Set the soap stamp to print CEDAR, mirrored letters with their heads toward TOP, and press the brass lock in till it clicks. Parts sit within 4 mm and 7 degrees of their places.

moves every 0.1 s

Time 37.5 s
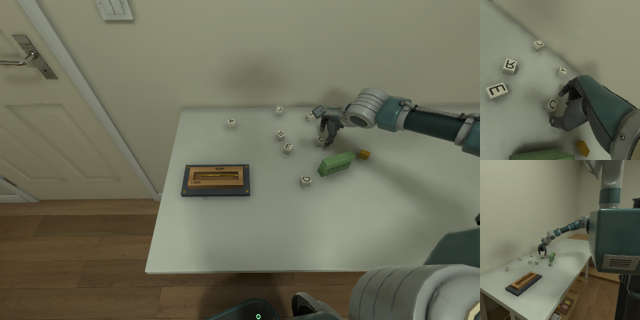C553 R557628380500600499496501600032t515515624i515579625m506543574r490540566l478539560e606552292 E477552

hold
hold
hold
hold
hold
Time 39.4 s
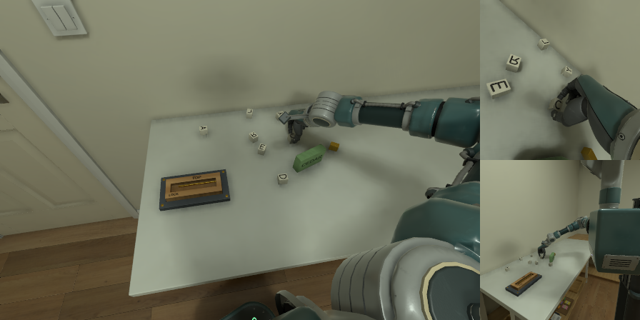C552 R541634386500600501480499598014t515527625i515568626m506543574r490540566l478539560e598552305 E471552

R499498498t501509498i501491498m500500497r500500497l501500497
R499488498t501513497i501488497
R498476497500498500500m500500497r500500497
R492467493501490500500t501513497i502487497m500500497r500500497l501501497
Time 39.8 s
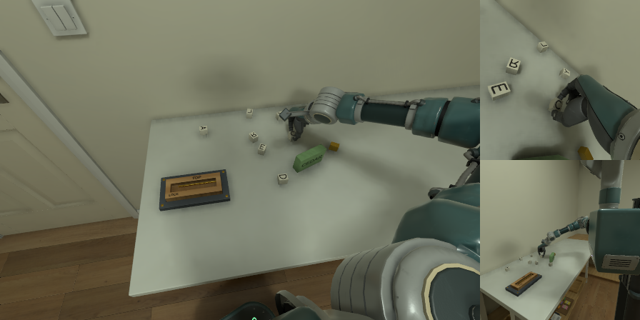C552 R540629386500600501480499598012t515528624i515566625m506544571r490540563l479539557e599552303 E471552

R485465488500481500500m500500497
R477470483500471500500m500500497r500500497
R471479479500462500500i501487496m500500497r500500497l500500498
R467488476500457500500
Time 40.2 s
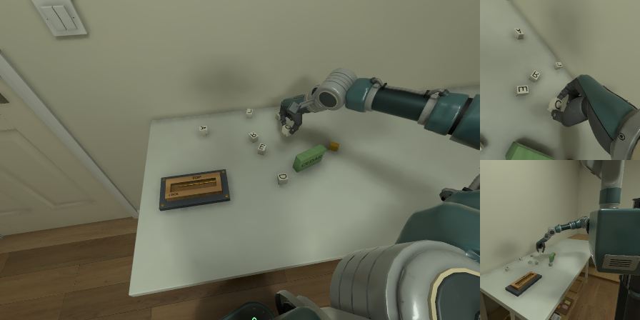C552 R532617380500600501444499583012t515528624i516566626m506544567r490540560l479540554e601552300 E471552

R465494475499454500500m500500497r500501497l500500498
R465498474499453500500
R465499474500453500500e483493521
R465500474500453500500m500501498r500501499l500501499e477491525
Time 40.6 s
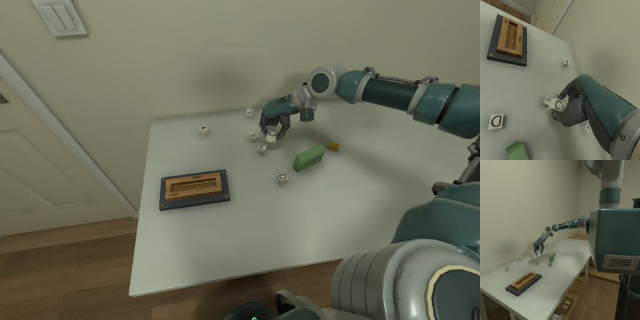C552 R520616371500600501408500539012t515528624i515566625m507544565r490541557l479540552e597550306 E471552

R464500474499453500500
R464500474499454500500
R465500473499454500500r499501499l500501499
R466500473500453500500e460496532
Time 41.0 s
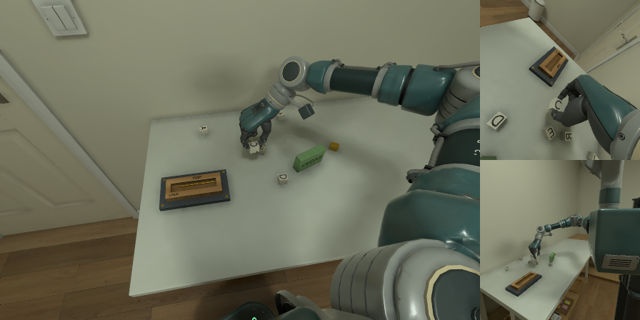C552 R505616360500600500404500473012t515528624i515566625m507545563r490542557l478541551e585548318 E471552

R465499474500453500500e456496531
R465499475500454500500e451497530
R465500474499454500500e448499527
R465501474500454500500e447501523
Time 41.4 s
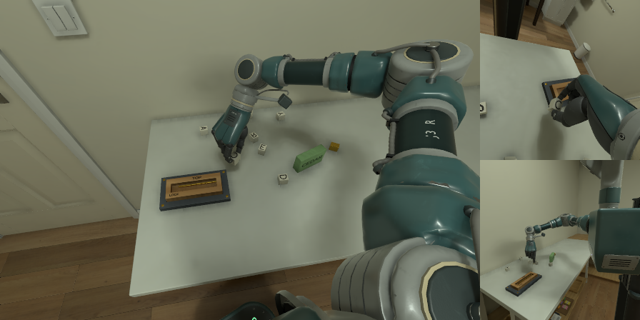C552 R491616349500600500442500419012t515528624i515566625m507545563r490542556l478542551e565546331 E471552

R467503475500456500500e446501519
R471506477500461500500e448502515
R475510481500467500500
R483515486500477500500
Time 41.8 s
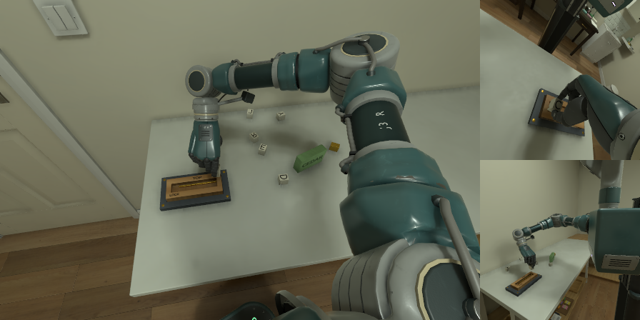C552 R477619339500600500504500400012t515528624i515566625m507545563r490542556l478542551e545547337 E471552

R490517492500487500500
R496511496500494500500
R499504498
hold
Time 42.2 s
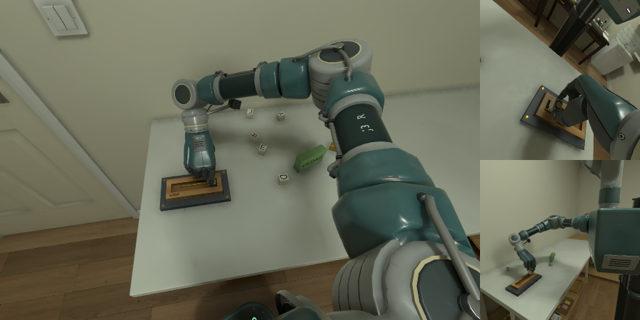C552 R475624337500600500517500401012t515528624i515566625m507545563r490542556l478542551e539550338 E471552

hold
R500501500496500500500
R500502501492500499500
R500503501491499499500
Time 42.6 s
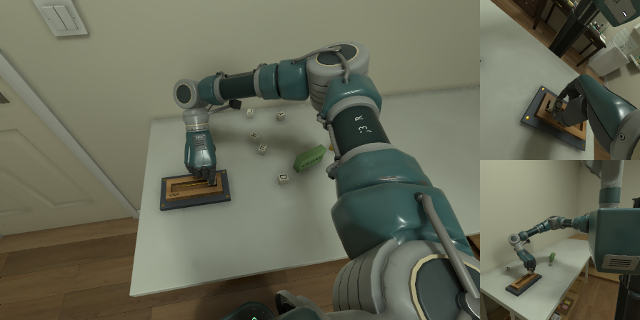C552 R475624337500600494516494402012t515528624i515566625m507545563r490542556l478542551e538552338 E471552

R499504500492499499500
R500505499494500499500
R500504500497500499500
R500503501t500513496r500501500
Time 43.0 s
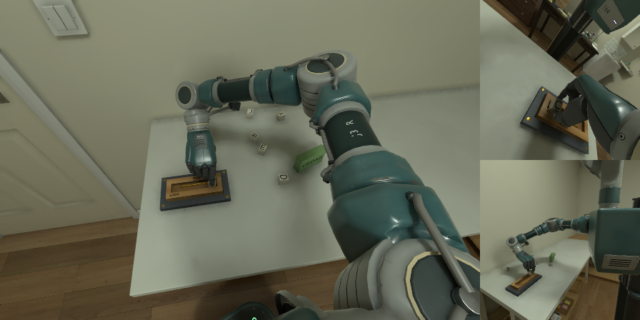C552 R475626338502599486517486403012t515528624i515566625m507545563r490542556l478542551e535555338 E471552

R499501501
R499501499503500501500
R500502497506500501500e504493500
R501503496508500501500
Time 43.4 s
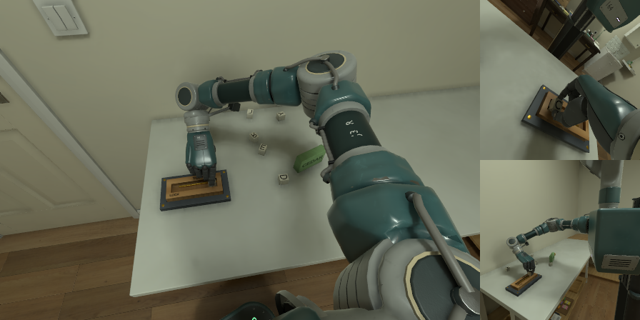C552 R475627338501599489517489402012t514528624i515566625m507545563r490543556l478542551e536554338 E471552

R501504495509500501500
R501504496507500501500
R502503497504500501500
hold
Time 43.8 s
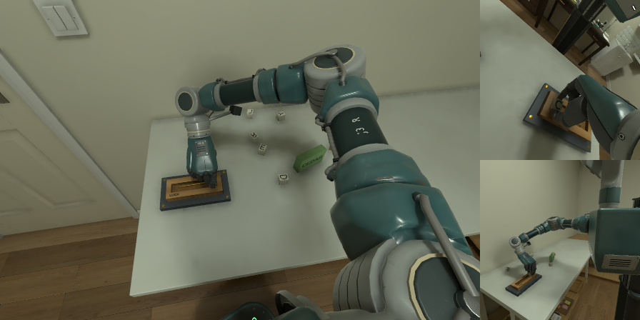C552 R475629337500600499517499401012t514528624i515566625m507545563r490543556l478542551e539553338 E471552

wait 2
R500501498t500507499i501494499
Rt501500500i500499500
Rt500499500i500501500
Rt500499500i500502500
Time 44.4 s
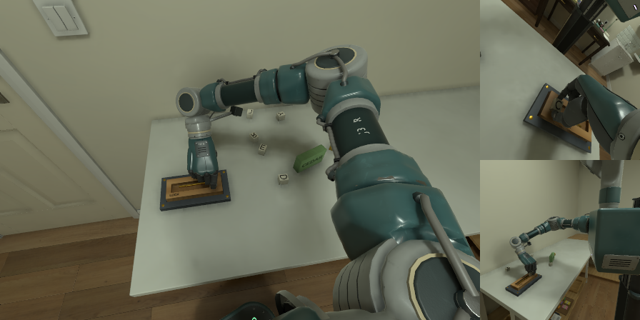C552 R475629337499600499517499401014t514527624i515566625m507545563r490543556l478542551e539553338 E471552

Rt500498500i500502500
R499500499t500497500i500503500
Rt500490500i500508500m500499504r500499504l500499503
R500497499t501485500i500510500m500499507
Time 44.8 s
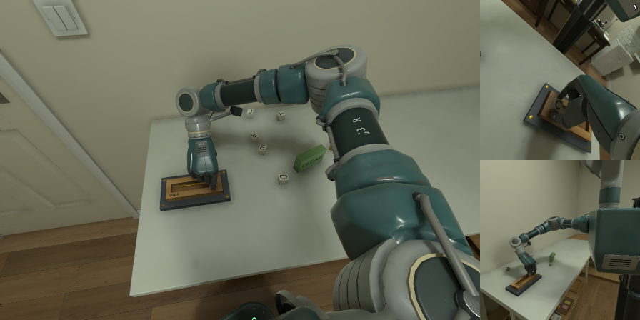C552 R475629337499600499517499401019t514524624i515571625m507544564r490543557l478542551e539553338 E471552

R502487501500501500500t501485500m500498507r500498507l501498506
R506476504501503500500t501493500m500500506l500499503
R518475515501508500500t500501500m500500504r500501503l500500503e521488497
R531480528500513500500m500501503r500500502l500500502e528489495
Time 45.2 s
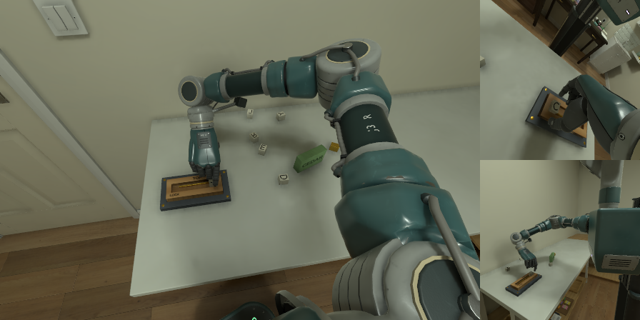C552 R479622340499600500512500401035t515511624i515579625m507543572r490541563l478540556e544549337 E471552

R542489537500517500500t500503500r500500502
R546495540500518499500
R547499541500519499500l501500501e527503492
R546501541501519499500r500499501e520502494
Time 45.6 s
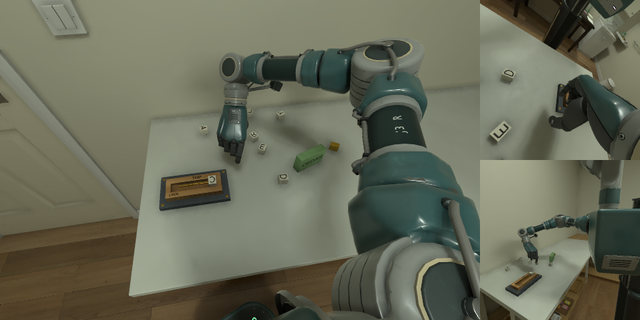C552 R497619357499600499486499401032t515514624i515579625m506544574r490541565l478540558e557548334 E471552

R542505538501518499500e514504495
R537511533501516499500l500499501
R526519522501511499500
R515522512501506499500
